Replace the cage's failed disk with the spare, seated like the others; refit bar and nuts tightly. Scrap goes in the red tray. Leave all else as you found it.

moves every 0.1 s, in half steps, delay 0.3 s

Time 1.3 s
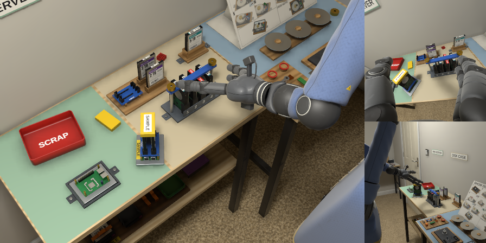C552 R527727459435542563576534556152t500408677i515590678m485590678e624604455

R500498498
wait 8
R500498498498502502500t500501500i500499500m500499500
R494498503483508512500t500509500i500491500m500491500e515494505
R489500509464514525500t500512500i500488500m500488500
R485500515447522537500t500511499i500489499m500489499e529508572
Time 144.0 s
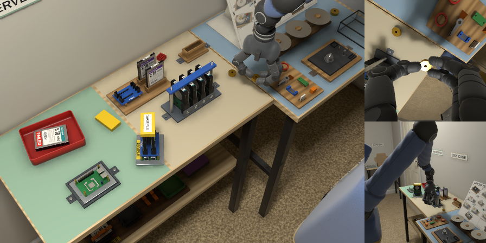C552 R567763499500600500598500478013t500480658i515516661m485516661e665623515

R442444481500406500500e465466447
R427460477500406500500e443476449
R415474474500408500500e428488459
R405486473502408500500e416508482
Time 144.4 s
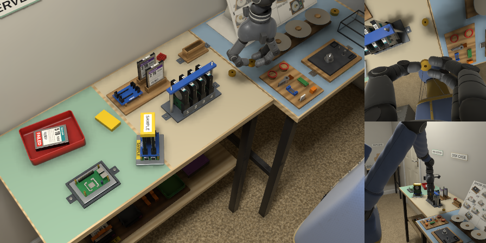C552 R558747497500600500589500545013t500480658i515516661m485516661e662614502

R401494469500410500500
R399500469500410500500
R396498468500410502500
R396496466500410502500
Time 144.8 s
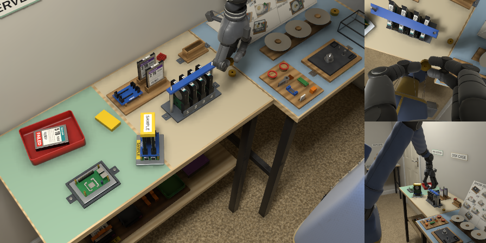C552 R539744492501600500541500591013t500480658i515516661m485516661e645613495

R398496467500412502500
R401498471500414502500
R407500473500420502500e422512435
R432504478500436502500
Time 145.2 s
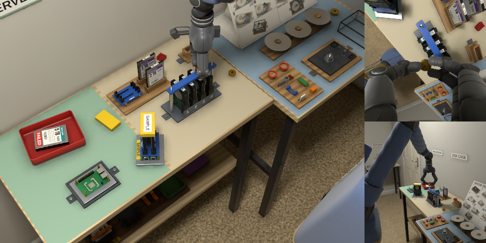C552 R517744485501600500477500597013t500480658i515516661m485516661e625613481

R456506484500454502500
R481504494500474502500
hold
R502498500t500510496i500489494m500488493
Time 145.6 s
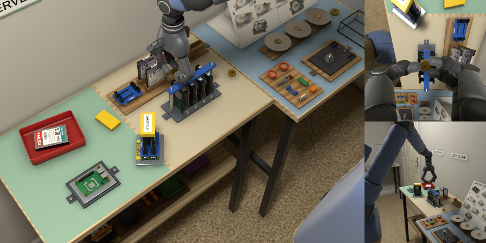C552 R502745481501600500434501575013t500480658i515516661m485516661e612615470

Rt500507497i500491495m500491494
hold
hold
hold
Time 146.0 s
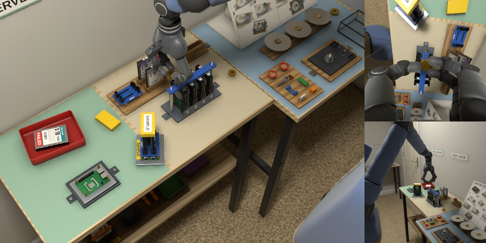C552 R501746481500600500431500573013t500480658i515516660m485516660e612615469

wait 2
R498518498500502500500
R498538498500504500500
R498546498
R500536498
R502518496
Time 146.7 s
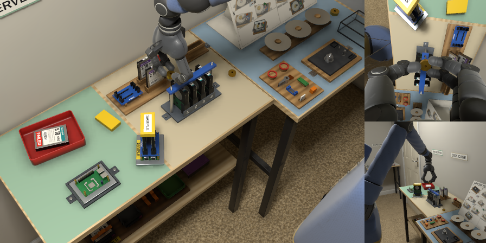C552 R501748481500600500432500573013t500480658i515516660m485516660e610617471

R502504496
hold
hold
R500498500
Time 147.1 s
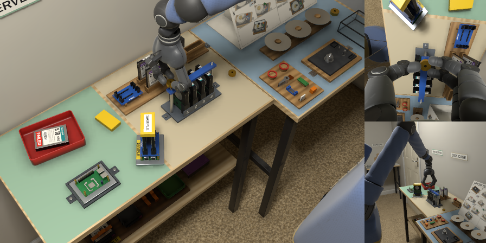C552 R501755480500600500433500574013t500480658i515516660m485516660e608619472

R500504500
R500508498
R500510496m500490494
R500508498
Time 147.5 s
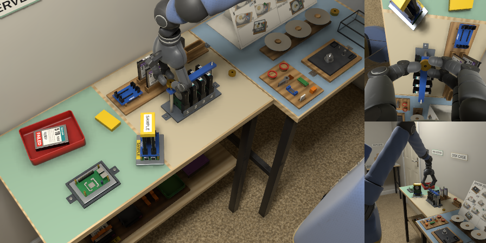C552 R501755481500600500433500574013t500480658i515516660m485516660e608619473

R502512498t500511496i500489494m500488493
R502516498t500515493i500486492m500485491
R500498498t500518491i500484490m500483490
Rt500519489i500484491m500484492
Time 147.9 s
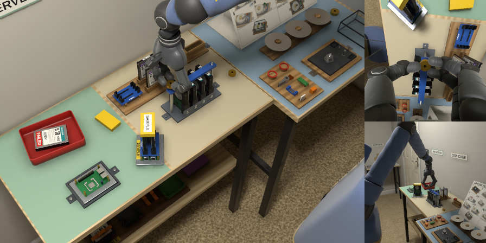C552 R500756481500600500433500574014t500479658i515515660m485516659e607620473

hold
hold
hold
hold
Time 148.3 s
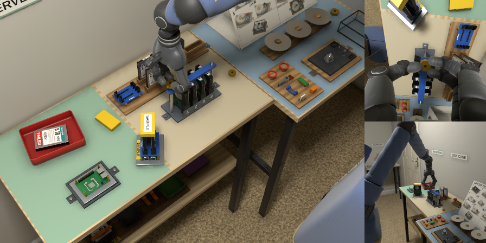C552 R500756481500600500433500574013t500480658i515516660m485516660e607620473

R502500496t500517491i500484491
Rt500516491i500485491m500485492
hold
Rt500515492i500486492
R502498498t500514492m500486492
Rm500486493
R500496498t500514493i500487493
R502494496t500510495i500490494m500489494
R502498496t500509496i500491495m500490495
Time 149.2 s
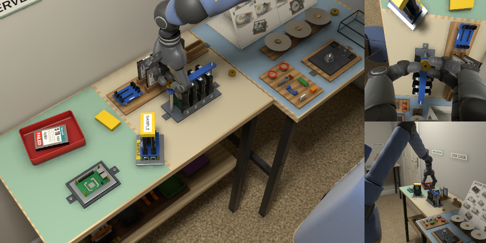C552 R500756481500600500433500574013t500480658i515516660m485516660e608620473

R502500498
R500502498
R500504498
hold
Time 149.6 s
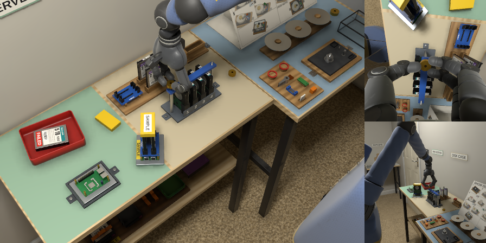C552 R501756480500600500433500574013t500480658i515516660m485516660e608619473

R498502500t500511495i500489494m500488494
R498500498t500513494i500488493m500487493
R496498496m500487492
hold
R498496498t500511495i500489494m500488493
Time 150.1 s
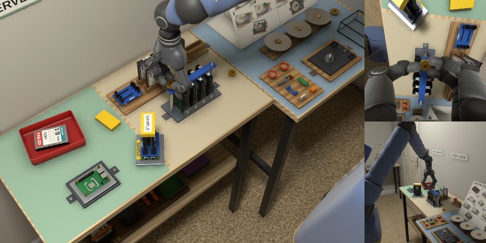C552 R500756481500600500433500574013t500479658i515516660m485516660e608620473

R500496500t500509496i500491495m500490494
R500500500
hold
R502502498
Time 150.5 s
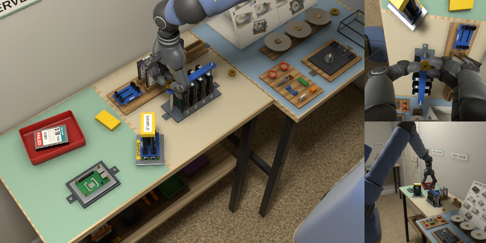C552 R500756481500600500433500574013t500479658i515516660m485516660e607620473

R502504498t500510496i500490495m500489494
R500504496
R502502496t500512495i500489494m500487493
R504500500t500513494i500487493m500486492
hold
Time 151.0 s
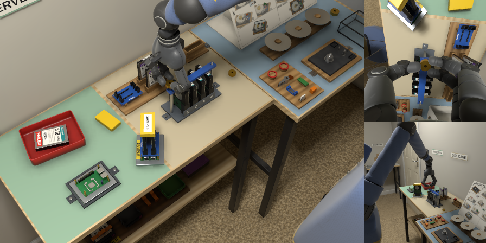C552 R500756481500600500433500574013t500479658i515516660m485516660e607620473

R502498500
R504496498i500488493
Rm500487492
R502500500t500509496i500491495m500489494
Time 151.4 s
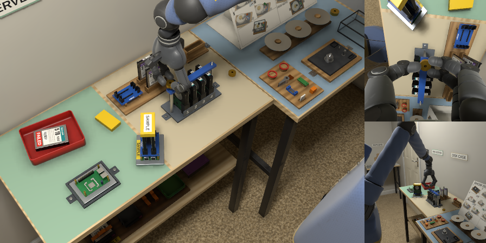C552 R500756481500600500433500574013t500479658i515515660m485516660e607620473

R500502500t500508496m500490494
R500502498i500492495
R500504498i500491495
hold
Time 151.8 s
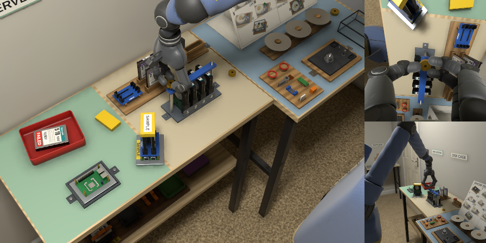C552 R501756481500600500433500574013t500479658i515515660m485516660e608620473

R500502498
R500502498
R500502498
R500502498
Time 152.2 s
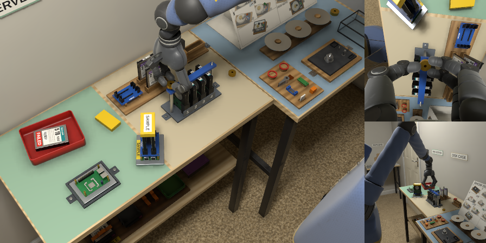C552 R501757481500600500433500574013t500479658i515515660m485516660e607620474

R500502498
R500504498
R500502498
R500502498t500509496
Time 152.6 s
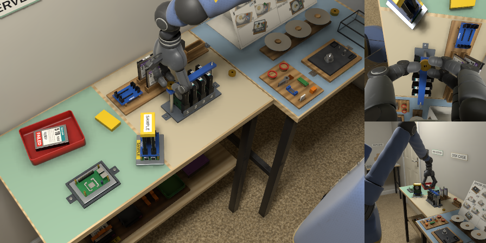C552 R501758481500600500433500574013t500479658i515515660m485516660e607620474

R500504498t500510496m500490493
Rt500511495i500490495m500488493
R500506498t500513494i500489494m500487492
R500504498500500502500t500515493i500487493m500486491
hold
Rm500485491
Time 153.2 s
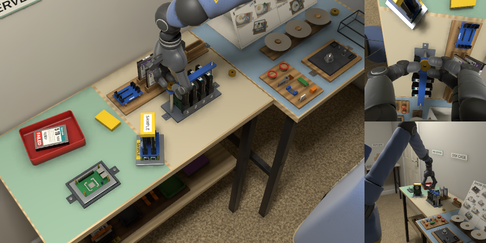C552 R501759481500600500433500574014t500479658i515515660m485515660e607621474

R500502498
R500498498
hold
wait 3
R500498496500546500500t500513494i500489494m500487491
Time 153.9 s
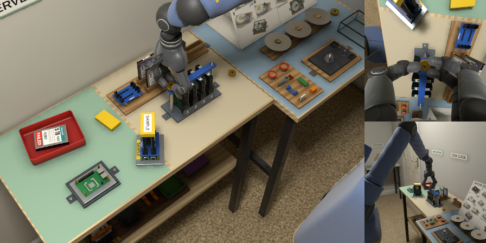C552 R501758481499600500433500574013t500479658i515515660m485515660e608620475

R500500496500592498500t500510496i500491495m500489493
R498500496500612498500t500507497i500493496m500490494
R498500496500614500500m500491494
R497500494500612500500t500506498i500494497
R497500494500612500500i500495497m500492494
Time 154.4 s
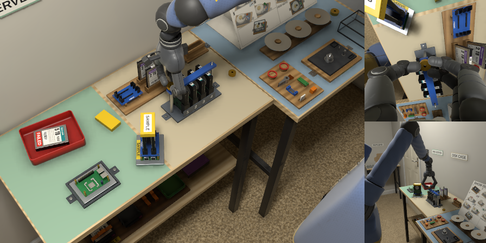C552 R501758481500600500479500598013t500479658i515515660m485515660e608624481

R497500494500610500500t500505498
R497500494500610500500
R498500496500608500500t500506498i500493497m500490494e492538543
R498500496500606500500t500507497i500492496m500489494
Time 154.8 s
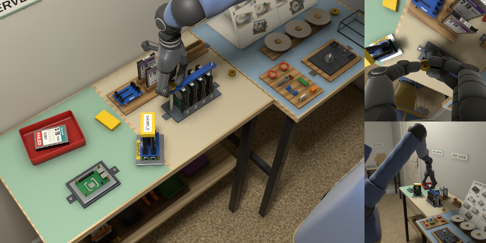C552 R501758481500600500556500583014t500479658i515516660m485516660e608631493

R498500496500608500500t500508497
R498500496500608500500
R498500498500606500500t500507497e491540533
R498500498500608500500
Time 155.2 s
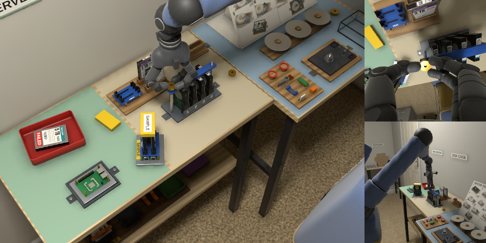C552 R501758481500600500598500518014t500479658i515516660m485516660e607639502

R498500498500608500500
R498500498500606500500e491540531
R500500498500604500500
R500502498500602500500
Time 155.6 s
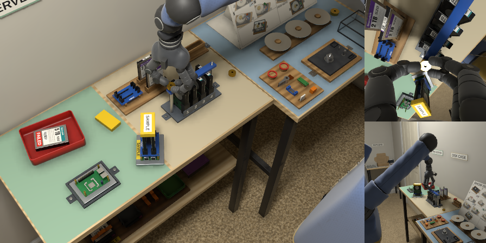C552 R501758481500600500583500445014t500480658i515516660m485516660e606646508

R500500498500602500500t500506498e492536523
R500500498500602502500i500493497
R500502498500604502500
R500502500500602500500e492534519
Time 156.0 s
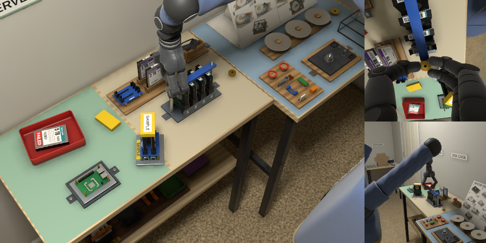C552 R501758481500600500523500403014t500479658i515516660m485516660e604653514

R502500500500602500500
R502502498500598500500e494512505
R502502498500594500500e498498496
R502502498500592500500
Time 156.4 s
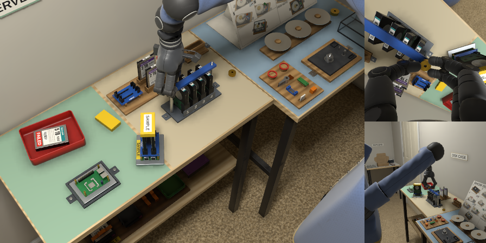C552 R501758481500600500451500413014t500479658i515516660m485516660e603660518

R502502498500590500500e497514506
R504502498500590500500t500506498i500494497m500491494e498496496
R504502498502594500500t500502499i500497499m500496498e498498498
R502502496500596500500t500499500i500501500m500501500
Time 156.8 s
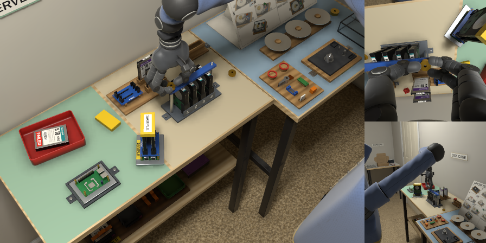C552 R501759481500600499407500463014t500479658i515516660m485516660e603660518

R502502496500552500500t500498500i500502500m500502500e502494496
R502502498500476500500t500497500i500503500m500503500e508462477
R502496498502422500500t500496500i500504500m500504500
R500496498500404500500i500503500e506468479
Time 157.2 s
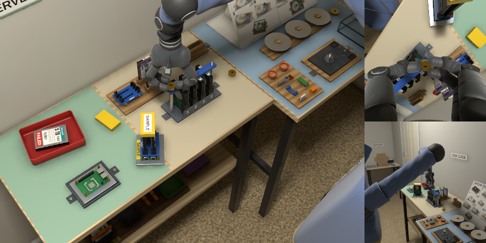C552 R501759481500600500402500520016t500478658i515517660m485517660e603659518

R500498498500400500500t500499500m500503500
R500498500500398500500i500503500
R500498498500398498500m500502500e502470476
R498498498500398498500
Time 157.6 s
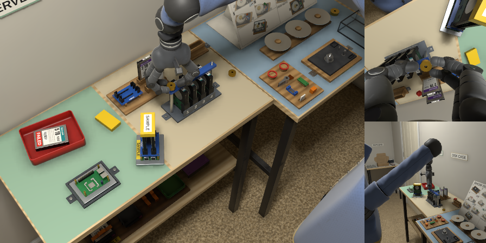C552 R501759481500600500410500457024t500474658i515521661m485521660e605651512

R498498498500398500500t500501500e501468470
R498498498500404500500e502482482
R500496498500410500500
R498498498500412500500
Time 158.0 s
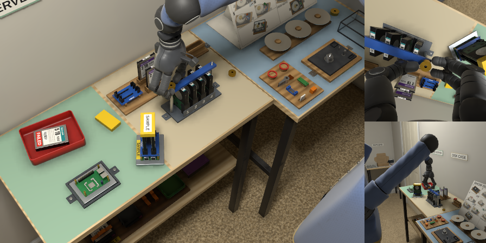C552 R501759481500600500463500407025t500475658i515523661m485523660e606644506

R498498498500406500500
R500498496500400500500e501468466
R500496496500394500500
R500496496500392500500
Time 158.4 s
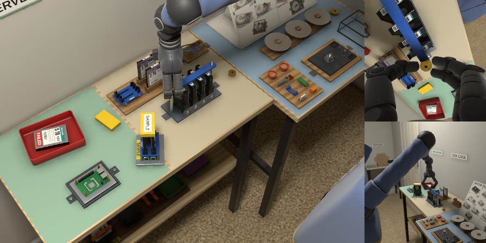C552 R501759482500600500529500404025t500476658i515523661m485523660e606639502

R498498496500392500500e500470458
R498498496500388502500
R500498496500388500500
R500498496500388500500e497470450
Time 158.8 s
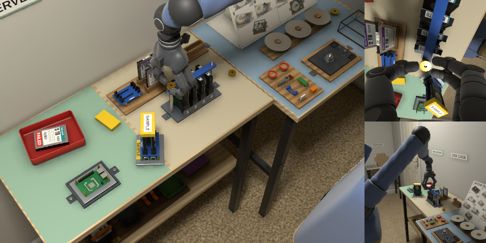C552 R500759481501600500588499453025t500476658i515523661m485523660e607632493

R500498498500390500500
R502496498500390500500
R502498496500390500500
R502498496500386500500
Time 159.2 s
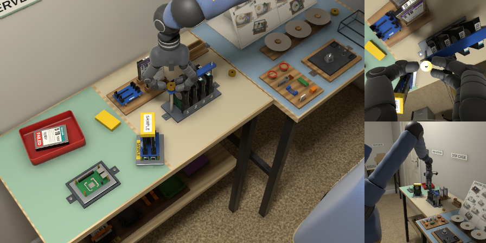C552 R500759481501600500594500533025t500476658i515523661m485523660e607625482

R502498498500386500500e493480444
R500496498500390500500
R500496498500398500500
R502498498500408500500e497496488
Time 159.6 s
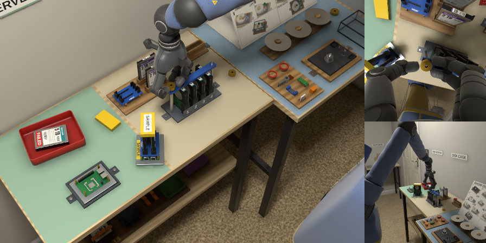C552 R501759481501600500540500592025t500476658i515523661m485523660e606619470

R502498498500412500500t500505500i500494499m500495500e498502504
R502498502500416500500e501504512
R502498500500416500500i500495500m500495500e498502502
R502498498500434500500t500501499i500499499m500499499e498502502
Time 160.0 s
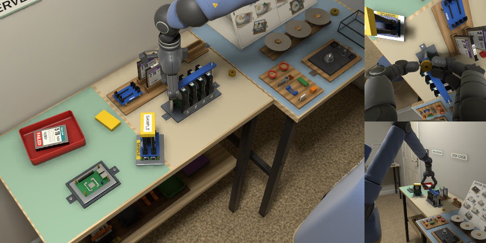C552 R501759480500600500470500596022t500477658i515522660m485522660e605617464

R502498498500468500500t500510494i500493496m500493496
Rt500518488i500486491m500485491
Ri500486492
Rt500518490i500485493m500483492
